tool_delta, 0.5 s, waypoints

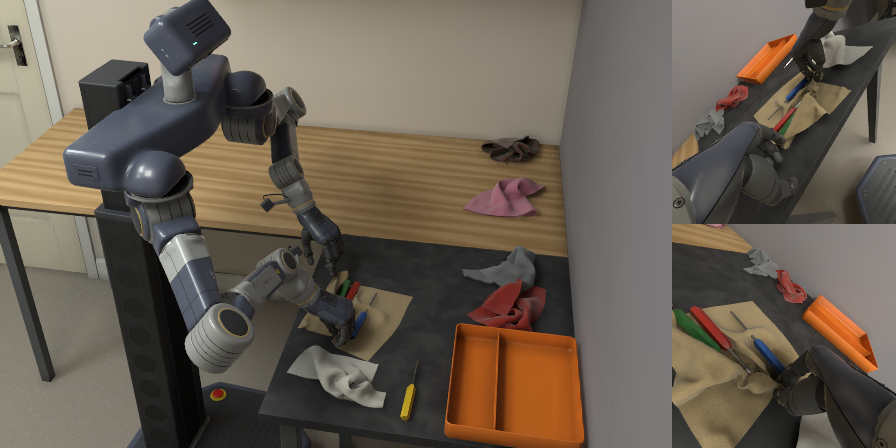R -12 1113 1297, 4 100 8, 100 -4 -2, 0, tips 18 42 124, 22 56 127, 7 49 125, -12 47 121, -28 49 109. L -59 1085 1527, -3 100 -4, -79 0 62, 44, tips 15 -25 124, 20 -99 126, 4 -69 125, -13 -69 122, -27 -71 109. Base. Camera 1129, -1 54 84, 100 1 0

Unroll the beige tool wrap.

R500500501500500500500t503538476i496471486m498490494r500500500l500500500 L499500489500500500491t500499500i501521499m500500500r500500500l500500500 B500500500
